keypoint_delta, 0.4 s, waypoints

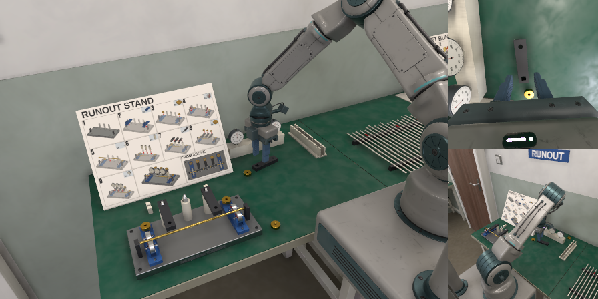R 84 617 900, 0 100 1, 56 1 -83, 40. Base. Camera 668, -3 55 84, 100 6 0

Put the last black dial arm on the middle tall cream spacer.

R500538501498500499499499499
